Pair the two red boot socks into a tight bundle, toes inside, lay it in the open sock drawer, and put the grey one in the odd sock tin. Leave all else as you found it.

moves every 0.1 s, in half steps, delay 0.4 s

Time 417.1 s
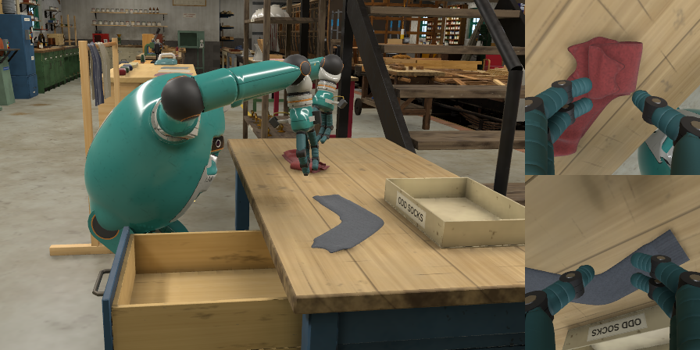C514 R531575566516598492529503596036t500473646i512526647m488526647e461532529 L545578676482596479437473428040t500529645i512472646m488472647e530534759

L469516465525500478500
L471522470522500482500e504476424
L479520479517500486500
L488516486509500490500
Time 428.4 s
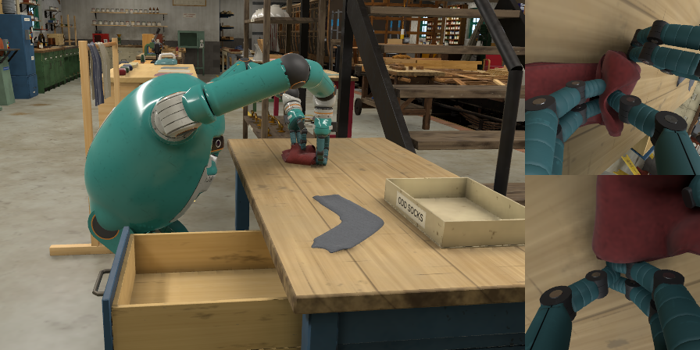C514 R552598680500600500520500598000t500499643i512502645m488502645e521521614 L538591699520571432520429432000t500503643i512486644m488485646e483534797

R532450476
R521428467
R510430467
R505448476
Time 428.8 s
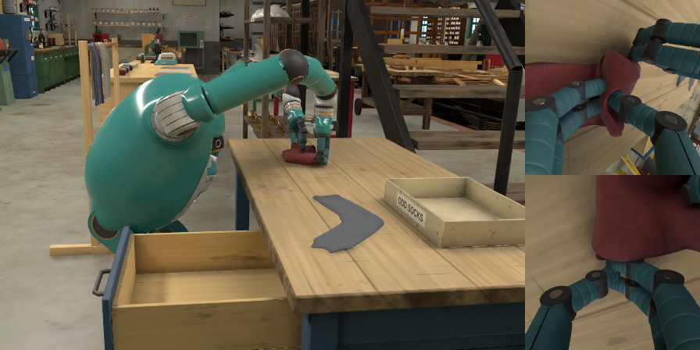C514 R553596680500600500520500598000t500499643i512502645m488502645e521520615 L538591699520571432520429432000t500503643i512486644m488485646e483534797

R502472488t500514492i500489495m500489494
Rt500508495i500494497m500494496
R500500500t500502498i500499499m500499499
Rt500497501i500502501m500502501
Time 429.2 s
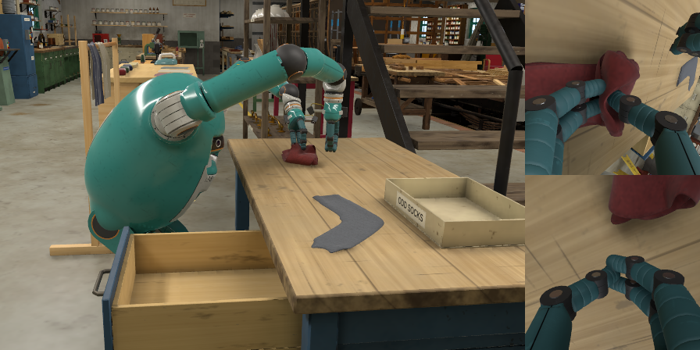C514 R558583674500600500520500598000t500499643i512502645m488502645e519516611 L538591699520571432520429432000t500503643i512486644m488485646e483533797

Rt500497501i500502501m500502501 Lt500480488
Rt500491502i500509502m500509502 Lt500491494i500506498m500511496
Rt500478502i500519502m500521502 Lt500513501i500492501m500495500
Rt500475501i500523501m500526501 Lt500528502i500483502m500483501
Rt500477500i500523500m500522500 Lt500530502i500481502m500481501
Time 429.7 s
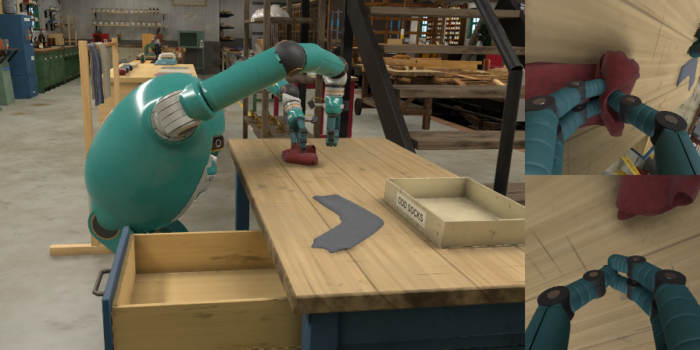C514 R558580672500600500520500598000t500497643i512504645m488504645e518514610 L538591699520571432520429432000t500503643i512486644m488485646e483533797

Lt500522501i500487501m500485500
Ri500508499 Lt500509500m500493500
Rt500498500 Lt500502500m500498500
R499500496 L499498504502500501500
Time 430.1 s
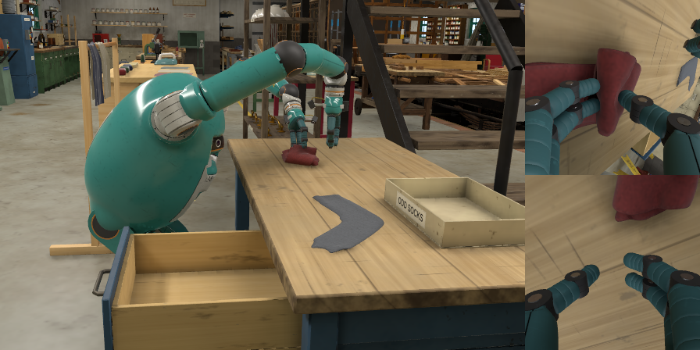C514 R558580672500600500520500598032t500474646i512523647m488525648e518514610 L538591699520571432520429432028t500521645i512476646m488477647e483533797

R489498474501498498500t500501500i500499500m500500499 L493490523508500502500t500499500
R478496449500496494500i500499500 L487480542513500504500
R473494437500494494500 L489466536521502506500
R474494435501494496500 L494456521527502508500
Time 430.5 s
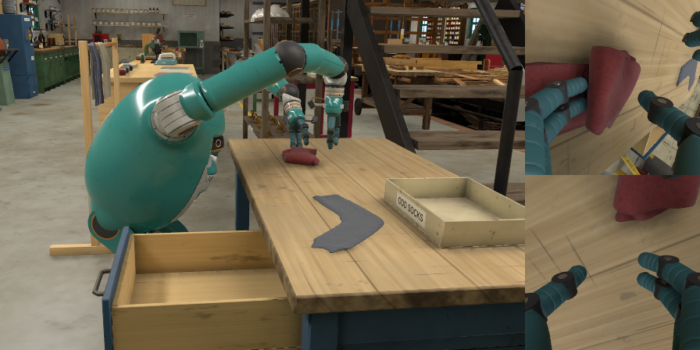C514 R558580672500600500520500598051t500465645i512534646m488534647e518514610 L538591699520571432520429432051t500535646i512467646m488467647e483533797

R476496436501494496500 L499452502531504507500
R477494439499494496500 L502454488533506508500
R475494438499494496500 L501466482532510506500
R476496436499494496500 L500482479530516503500
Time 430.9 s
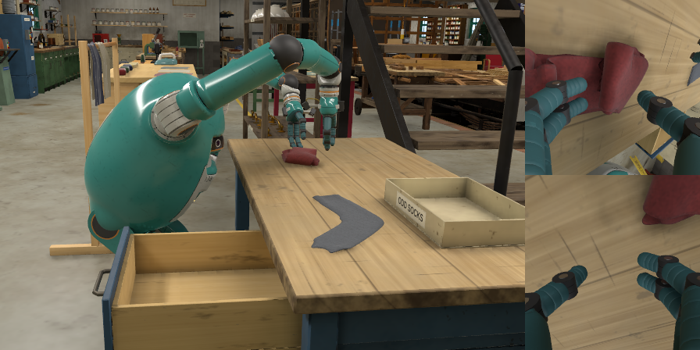C514 R554579661504600500517499599050t500465645i512533646m488533646e516510599 L535586706517579441522439424051t500534646i512467646m488467647e478531798

R476496436499494496500 L500494479531518501500
R475494438499494496500e462492440 L500498479531520501500e579494447
R475494438499494496500e459492442 L500498479531520501500
R475494438500494494500 L498500479530520503500
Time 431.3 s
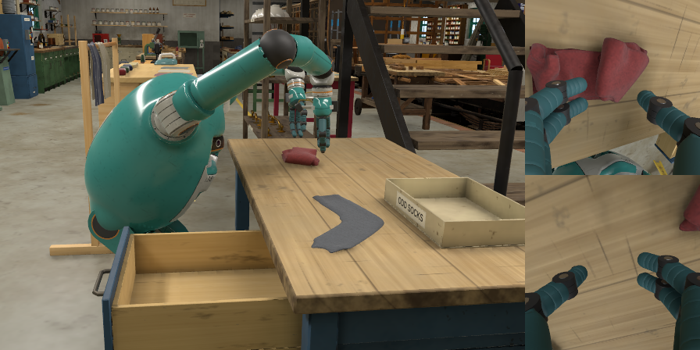C514 R549578647508600501512498599050t500465645i512533646m488533646e511507584 L535577705510591461520460411051t500534646i512467646m488467647e492532794

R475496438500494494500 L498502479530520503500
R474496440499492496500e465526435 L500502479531520501500
R476494442499494496500 L500502479531518501500
R479496445499496496500 L501506477531516501500
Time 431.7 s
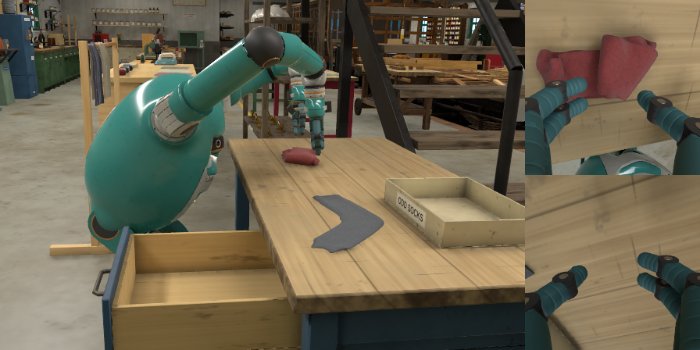C514 R543577633512599501508498600050t500465645i512533646m488533646e503506570 L535577700505598482506482402051t500534646i512467646m488467647e509532783

R485496460499496498500 L502516473529514501500
R491498476e484516476 L503522470528508498500e537488426
R495500490500498500500 L506522475521504498500e523480438
L505516483515502498500e513484458
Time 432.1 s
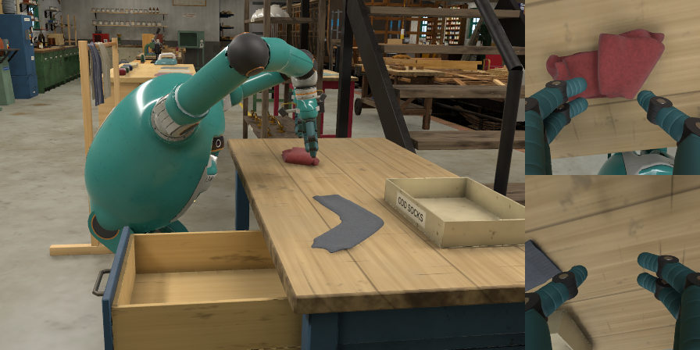C514 R538576620516599502503498600050t500465645i512533646m488533646e494510556 L535577696502600505492505400051t500534646i512467646m488467647e523530768

L502508492507500498500
hold
hold
hold
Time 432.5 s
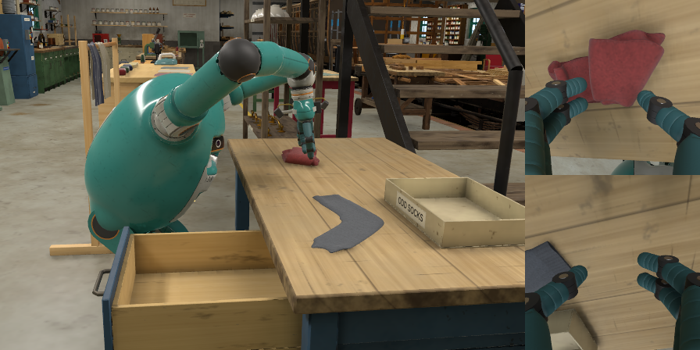C514 R536576615517598502501498600050t500465645i512533646m488533646e489513550 L536581691503597524487524404051t500534646i512467646m488467647e531527753

R501500498 L495536494
L493568489
L493572489
L494556492
L495538494
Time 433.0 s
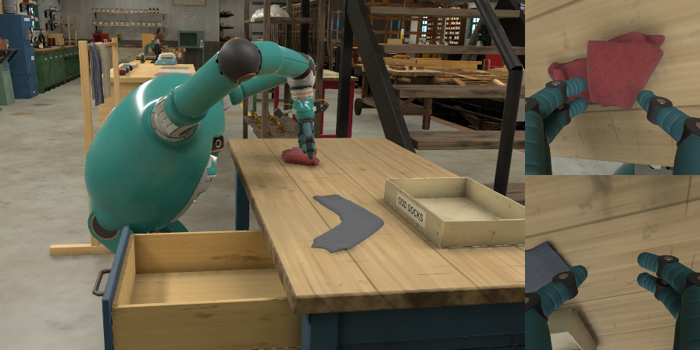C514 R536576616517598502501498600050t500465645i512533646m488533646e489513550 L536582690504597525487526404051t500534646i512467646m488467647e531527750

L498520499
L500510500i500501500
L501510502
Lm500501500
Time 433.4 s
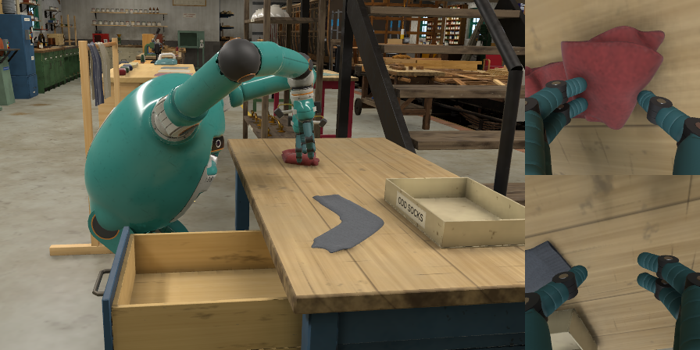C514 R536576615517599502501498600050t500465645i512533646m488533646e489513550 L535596688504597525487526404051t500534646i512466646m488467647e534534747

Lt500502501m500502500
Lt500497501i500504500m500505500
Lt500496501i500505500
Lm500505500
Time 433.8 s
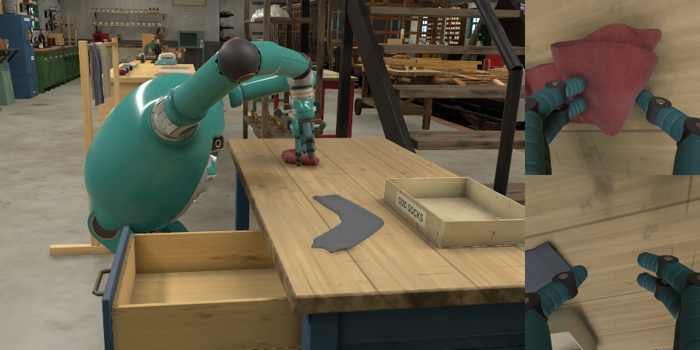C514 R536575615517598502501498600050t500465645i512533646m488533646e489513550 L535598688504597525487525404050t500533645i512466646m488466647e535535747

Lt500495500i500505500m500505500
Lt500495500i500505500m500505500
Lt500495500i500505500m500506500
Lt500495500i500505500
Lt500496500i500505500m500506499
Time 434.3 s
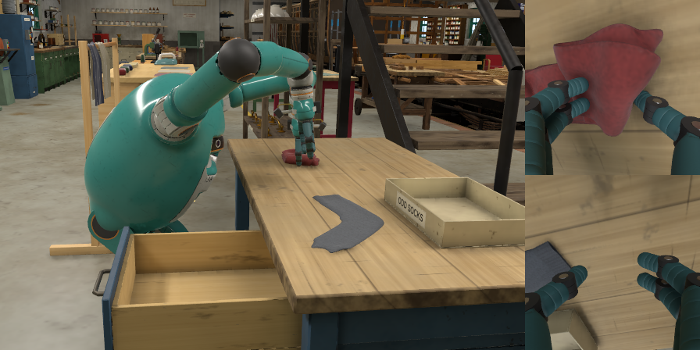C514 R536576615517598502501498600050t500465645i512533646m488533646e489513550 L535598687504597524487525404044t500530645i512468646m488469647e535535747

Lt500496500i500505500m500506499
Lt500496500i500505500
Lt500495500i500506500m500506500
Lt500495500
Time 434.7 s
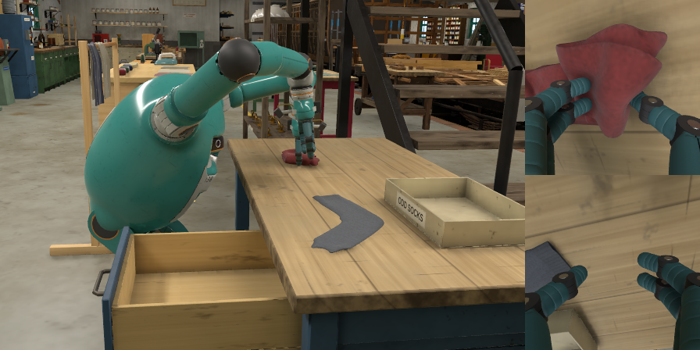C514 R536576615517598502501498600050t500465645i512533646m488533646e489513550 L535598688504597525487525404037t500525645i512471647m488471647e535535747

Lt500495500i500501500m500501500
Lt500495500m500501499
Lt500495500
Lt500494499i500502499
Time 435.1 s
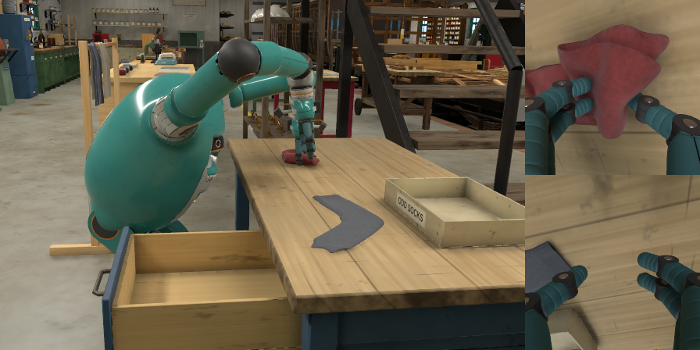C514 R536575615517598502501498600050t500465645i512533646m488533646e489513550 L535598688504597526487526404032t500521646i512472647m488473647e535535747

Lt500494500m500501500
Lt500494500i500501500
Lt500495500i500501500m500501500
Lt500494500i500501500
Lt500493499i500501500
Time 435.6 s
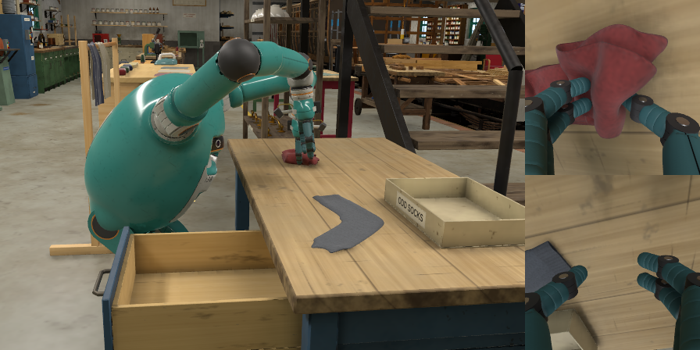C514 R536576615517598502501498600050t500465645i512533646m488533646e489513550 L535598688504597526487526404028t500515646i512470647m488471647e535535747

Lt500493499i500501500m500501500
Lt500497499
Lt500489495i500509498m500509498
Lt500480489i500517496m500518496
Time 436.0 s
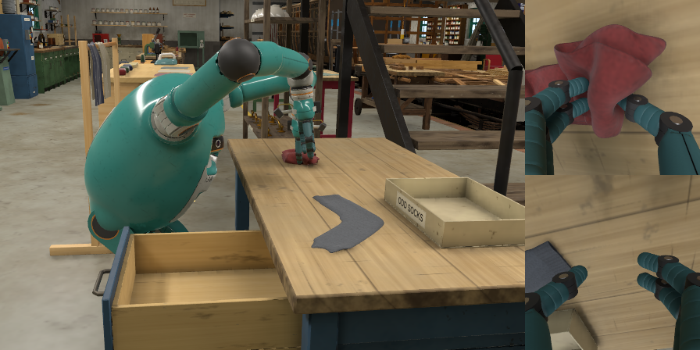C514 R536576615517598502501498600050t500465645i512533646m488533646e489513550 L535598688504597526487526404024t500510647i512469647m488470647e535535747

Lt500475484i500523494m500523493
hold
Lt500483489
L499502502496498501500
L495482517483494501500
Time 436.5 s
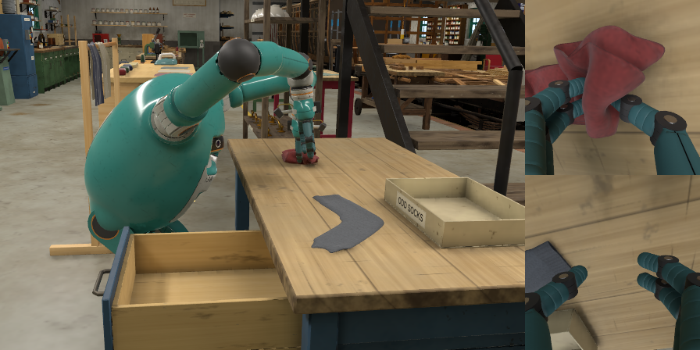C514 R536575615517598502501498600050t500465645i512533646m488533646e489513550 L535598688504597526487526404014t500502644i512470646m488472646e535535747

L490460533471490499500
L487454542465486498500e439480611
L486456546463486499500t500483489i500519494m500519494e424484613
L488464546465486500500e414490610
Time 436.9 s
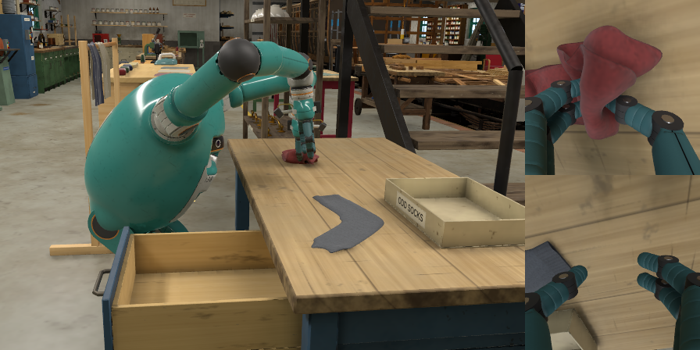C514 R536576615517598502501498600050t500465645i512533646m488533646e489513550 L535598688504597525488526404009t500499641i512472646m488474646e535535748

L487472548465486500500e404500600
L489478549465486498500t500482489
L491486551465486498500
L493498556465486500500
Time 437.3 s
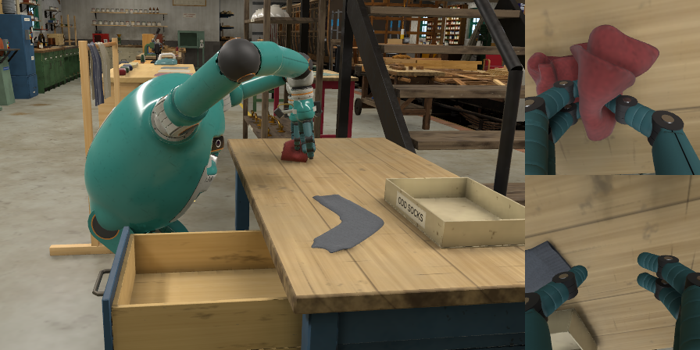C514 R536576615517598502501498600050t500465645i512533646m488533646e489513550 L532589696504600502497502400007t500499642i512474646m488475646e522532769

L496510560465486500500t500481488
L500518563465484498500
L499520565465484498500
L500520563467486498500
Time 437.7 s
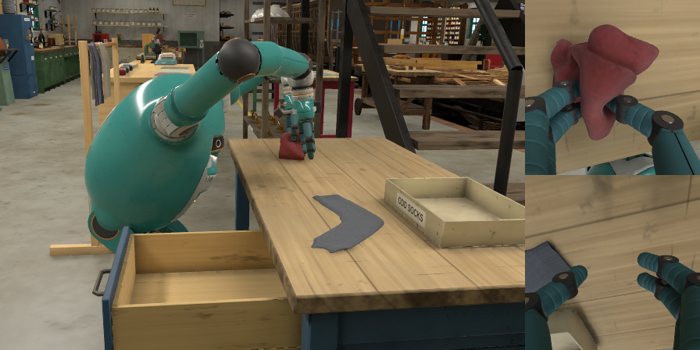C514 R536576615517598502501498600050t500465645i512533646m488533646e489513550 L530584707507597476507476403007t500499642i512475646m488476645e499532790

L501520559470486497500e411504504
L503516545478490497500
L502510528486494498500
L500506513m500518494
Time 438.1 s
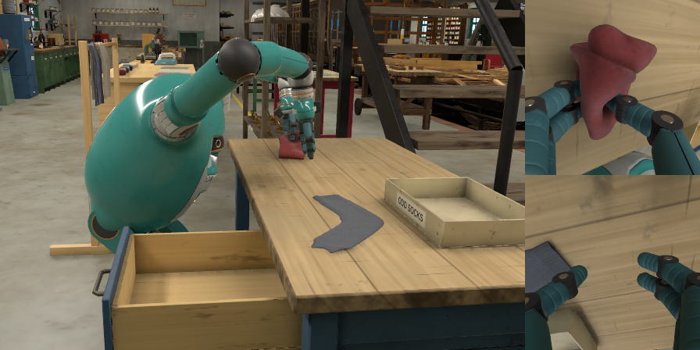C514 R536576615517598502501498600050t500465645i512533646m488533646e489513550 L529587718512589455515454413007t500499643i512475646m488476645e469530799

L499502504
L500500500500500500500
L500500500
hold
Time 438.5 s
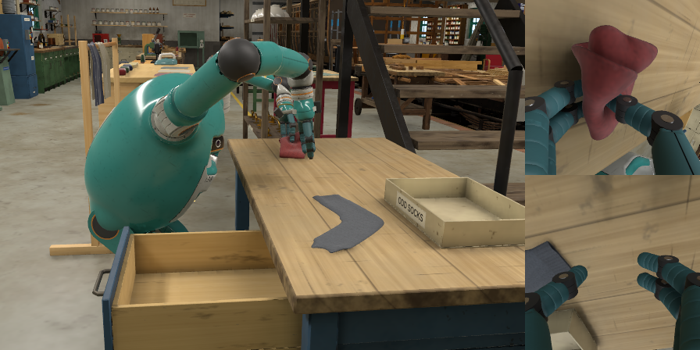C514 R536575615517598502501498600050t500465645i512533646m488533646e489513550 L529591729518577439521436426007t500499643i512475645m488476645e455531800

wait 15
L500490473512506502500
L500480446526512504500
L499478435534514504500
L498480437535514502500
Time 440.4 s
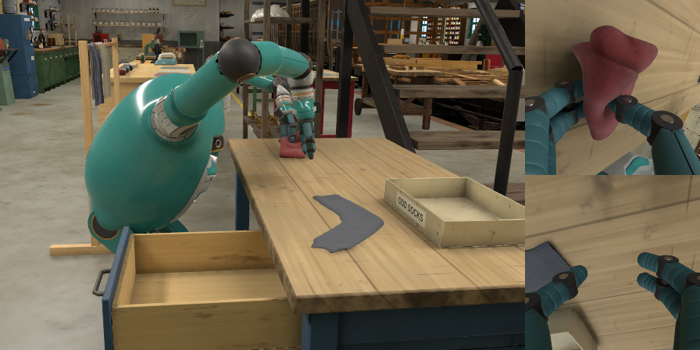C514 R536576615517598502501498600050t500465645i512533646m488533646e489513550 L529591730518577439521436426007t500500643i512475645m488476645e454531800

L500480439533514502500
L502482440533514502500
L505490441533514502500
L509500442532514504500e635504428
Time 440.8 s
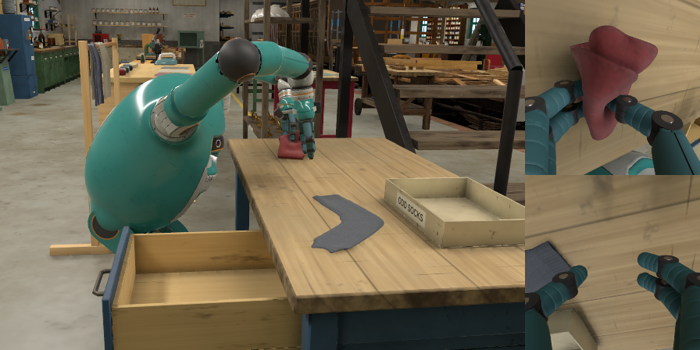C514 R536576615517599502501498600050t500465645i512533646m488533646e489513550 L529588721512586451517450415007t500499643i512475645m488476645e467530800

L511510445532512504500i500519494m500519494
L511520449533512502500
L511524451534514500500
L513524452532514499500
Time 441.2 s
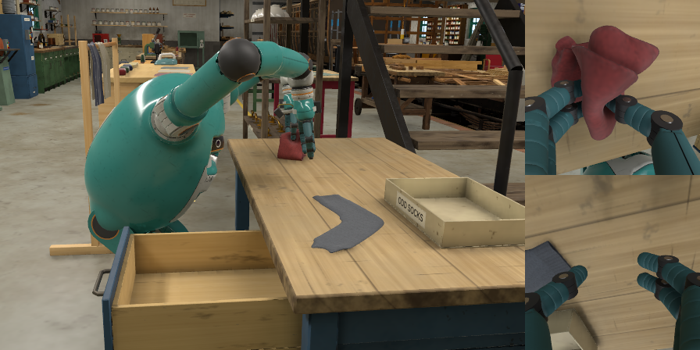C514 R536576615517599502501498600050t500465645i512533646m488533646e489513550 L530584706507597476507476403006t500499642i512475646m488476646e496533792

L512528454529512502500
L512530455527510502500
L510530459523510501500
L509526463519508500500
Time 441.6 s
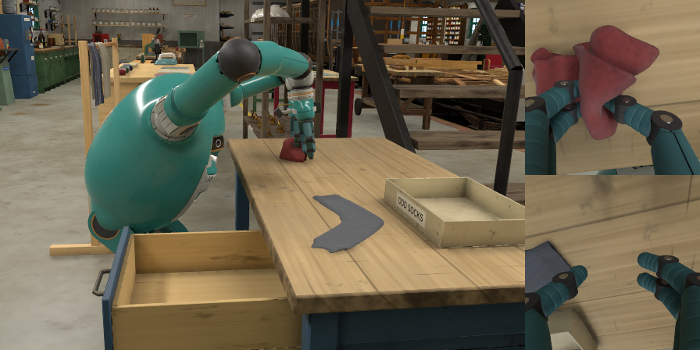C514 R536576615517599502501498600050t500465645i512533646m488533646e489513550 L533588695504600500497501400006t500498642i512474646m488475646e521533772

L506520473515506500500
L505514483508504500500
L502508492504502499500
L501504498
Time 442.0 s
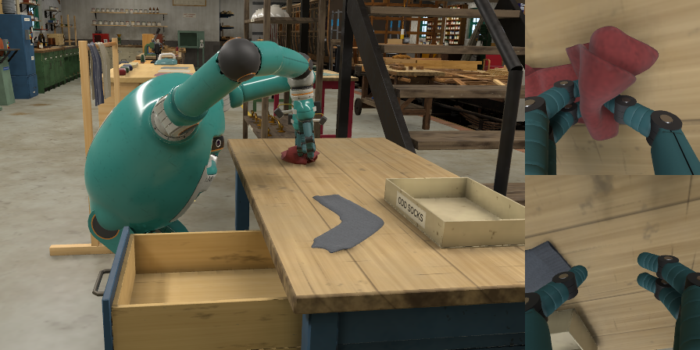C514 R536576615517599502501498600050t500465645i512533646m488533646e489513550 L535595686503598519489519402006t500498642i512474646m488475646e533536752

hold
hold
hold
L500500500500500500500
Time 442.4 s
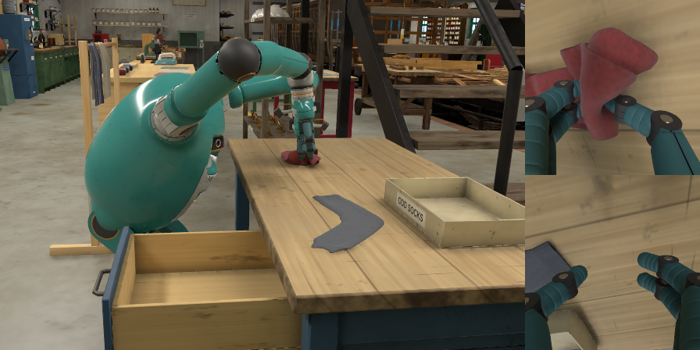C514 R536575615517598502501498600050t500465645i512533646m488533646e489513550 L536597683504597526487526404006t500498642i512474646m488475646e537537743

hold
hold
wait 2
Lt500489493i500516495m500516495
Lt500511501i500505498m500505498
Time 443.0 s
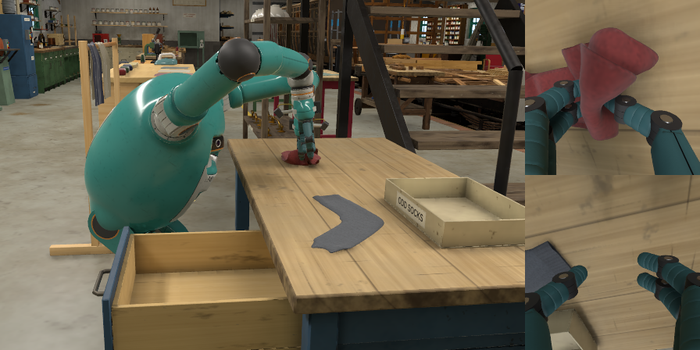C514 R536576615517598502501498600050t500465645i512533646m488533646e489513550 L536596683504596527488527404006t500498642i512474646m488475646e537537742

Lt500527503i500496500m500494500
Lt500530503i500492501m500491501
Lt500530501i500491501m500489501
Li500493501m500492501
Lt500507500i500497500m500494500
Lt500499500i500500501
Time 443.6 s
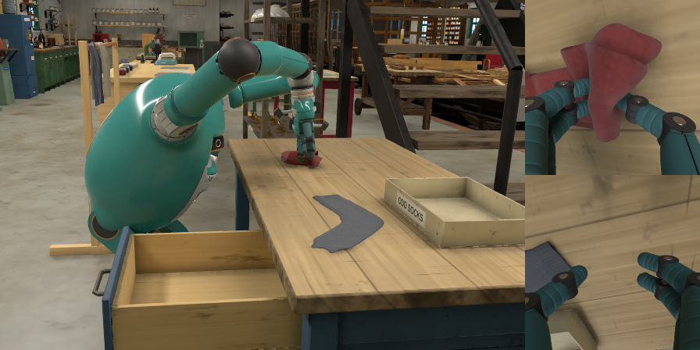C514 R536576615517598502501498600050t500465645i512533646m488533646e489513550 L536596683504596526488527404025t500515644i512473646m488474646e537537742

L500480500498500501500i500501500m500501500
L502454501m500503500e488458505
L504442499498496501500e484444505
L507446496494490500500
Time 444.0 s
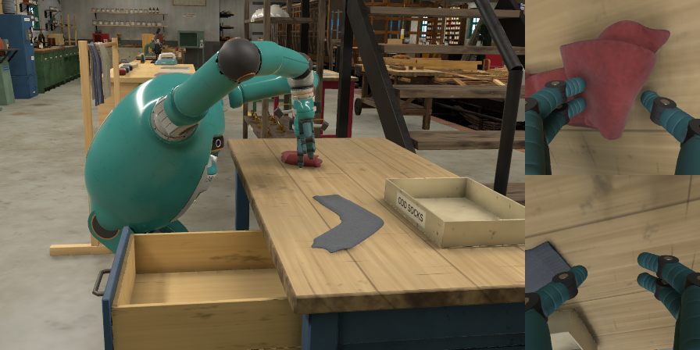C514 R536576615517598502501498600050t500465645i512533646m488533646e489513550 L536597683504596526488526404055t500537645i512465647m488464647e537537742

L516460495490484499500
L523472492486476498500
L526480489484472499500
L526482489482470499500
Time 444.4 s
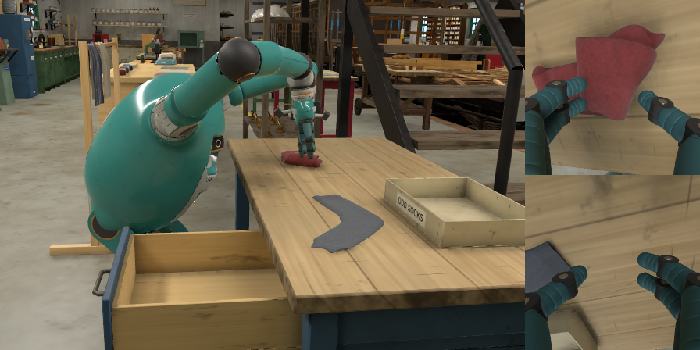C514 R536576615517599502501498600050t500465645i512533646m488533646e489513550 L537589683503597524488525404052t500535645i512467647m488466647e535530743

L526484491482470499500
L524486491482472499500
L517488493485480500500
L512492495492486500500
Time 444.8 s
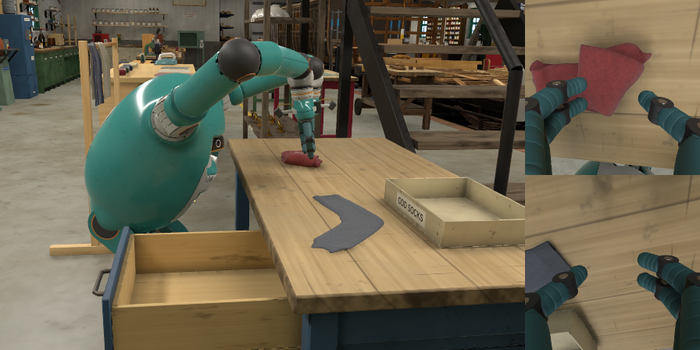C514 R536576615517598502501498600050t500465645i512533646m488533646e489513550 L542581681500599513507513401052t500535645i512467647m488466647e533527746

L507496496496492499500
hold
hold
L498502501500516500500t500501501i500498500m500498500
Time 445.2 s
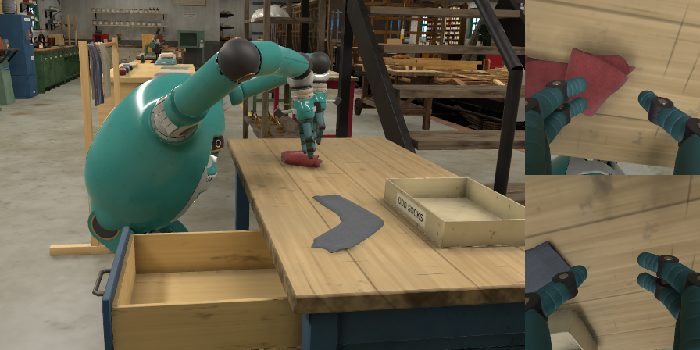C514 R536576615517598502501498600050t500465645i512533646m488533646e489513550 L546578679500600501526501403052t500535645i512467647m488466647e532528750

L495504503500532500500t500510501i500489500m500490500
L495506503500536500500t500518500i500481500m500481500
L496506501500538500500t500525500i500475500m500475500
L496504501500538500500t500526500i500475500m500475500e499500504
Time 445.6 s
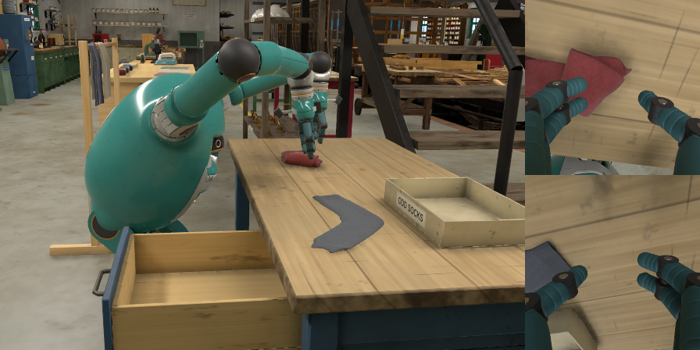C514 R536576615517598502501498600050t500465645i512533646m488533646e489513550 L547578679500600500526500404052t500535645i512467647m488466647e531528751

L495504503500538500500t500524499i500481500m500481500
L495504503500536500500t500513500i500488500m500488500
L496506501500536500500t500506499i500492499m500491499
L496504501500536500500t500502499m500495499
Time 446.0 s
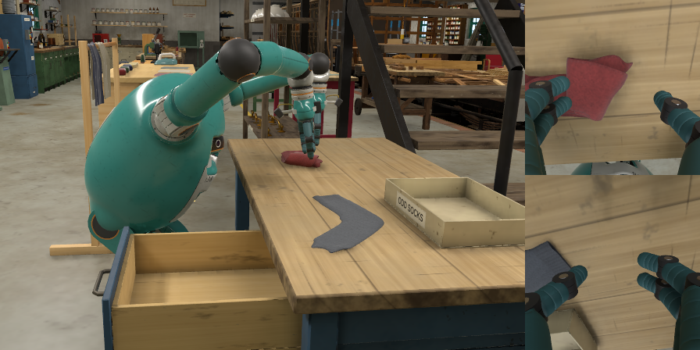C514 R536576615517598502501498600050t500465645i512533646m488533646e489513550 L546579679500600500498500400094t500556646i512445647m488445648e532530751

L495504503500536500500t500501499
L495504503500538500500t500501500
L495506503500538500500i500499500
L494506500498536499500
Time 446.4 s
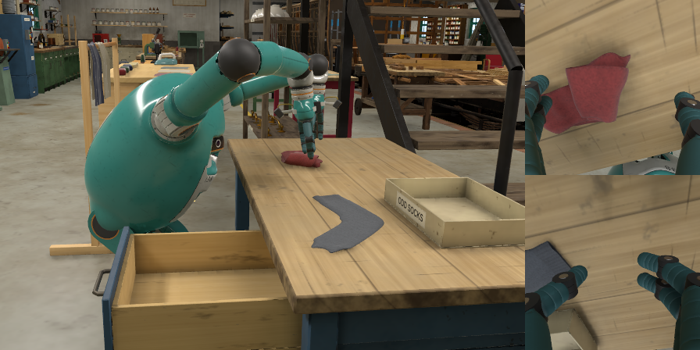C514 R536576615517598502501498600050t500465645i512533646m488533646e489513550 L545580679500600500471500404126t500574646i512428647m488427647e532530752

L494504500498536499500
L496504501500538500500e499500502
L495506503500538500500
L495504503500536500500
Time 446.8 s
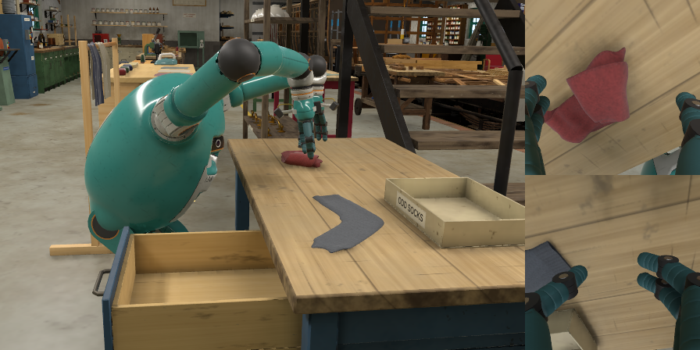C514 R536576615517598502501498600050t500465645i512533646m488533646e489513550 L544581680500600500448501415126t500575645i512426647m488426647e532532752

L495504503500536500500
L496504501500536500500
L496506501500536500500
L496506501500536500500
